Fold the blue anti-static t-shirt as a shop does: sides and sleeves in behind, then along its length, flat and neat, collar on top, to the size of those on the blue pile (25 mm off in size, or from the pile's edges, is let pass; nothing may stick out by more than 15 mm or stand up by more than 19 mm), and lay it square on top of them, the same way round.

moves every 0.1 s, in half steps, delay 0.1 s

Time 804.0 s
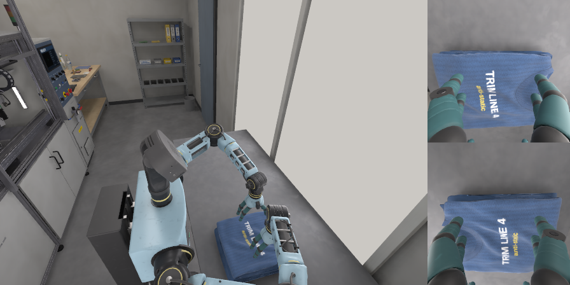C534 R560701361502600500403502476112t519434631i519567631m481566631r481434631e543632287 L549701403502600500597498524112t519566631i519434631m481434630r481566631e501622458

hold
R504504502500500502500 L504504500500500502500
R510510504498500506500 L508510502498500506500
R516518505498500508500 L512518503498500508500
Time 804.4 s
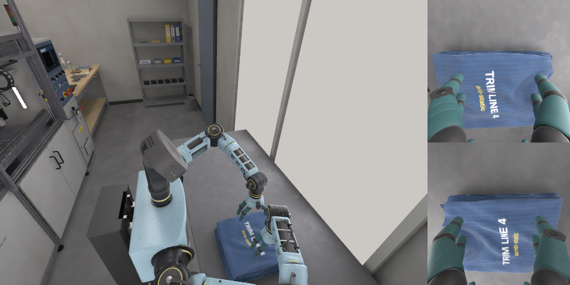C534 R560702361501600500403501476112t519434631i519567631m481566631r481434631e543633287 L550702403501600500597499524112t519566631i519434631m481434630r481566631e501622458

R518522507498500510500 L516522503496500510500
R520526507496500510500 L516526503496500510500
R520528507497500512500 L516528503497500512500
R516530505497500512500 L514530503497500512500
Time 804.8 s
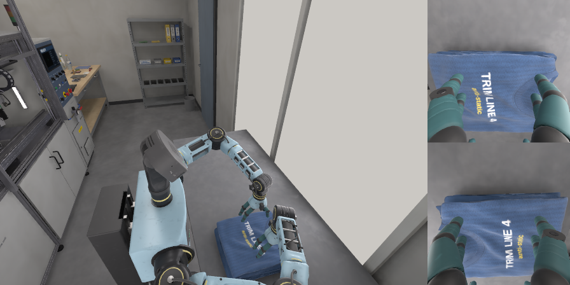C534 R564706362494600498403494476112t519434631i519567631m481566631r481434631e544635291 L553706404494600498597506524112t519566631i519434631m481434630r481566631e503626456

R514532505499500512500 L512532503499500512500
R510534504498500508500 L510534504498500508500
R508536502498500506500 L508536502
R506534500 L504534502498500502500
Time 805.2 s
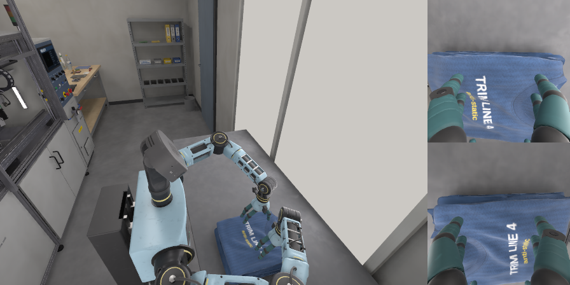C534 R567712363487599497404487476112t519434631i519567631m481566631r481434631e545640295 L555712405487599497596513524112t519566631i519434631m481434630r481566631e506630453

R504532500 L502532500
R500530500e501508512 L500530500500500500500
R500524500e500508510 L500524500
R502516500e500504510 L502516502
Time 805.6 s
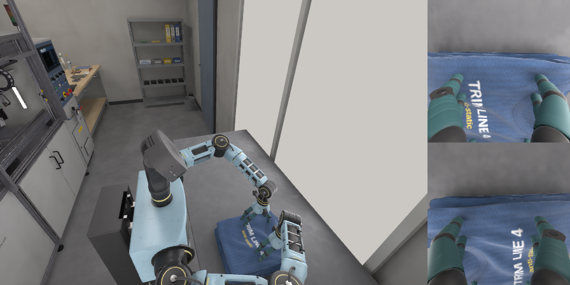C534 R567718363486599496404485476112t519434631i519567631m481566631r481434631e545643297 L556718405486599496596514523112t519566631i519434631m481434630r481566631e508634451

R504506500e500504508 L504508502
R508502500e500502508 L508502504
R512502499e500506510 L510502504
R514500501 L512500503
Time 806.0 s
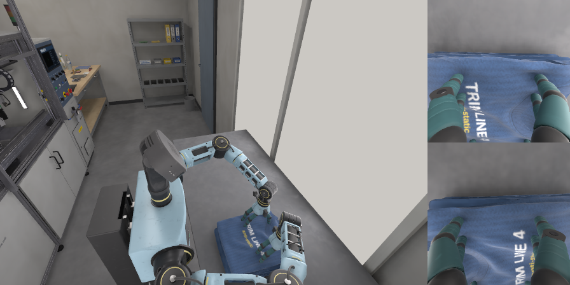C534 R568719363486599496404486476112t519434631i519567631m481566631r481434631e545643298 L557719405487599496596514524112t519566631i519434631m481434630r481566631e508635451

R512500501 L512500503
R510500500 L510500504t499500501m500500501r500500501
R508502500 L508500504
hold
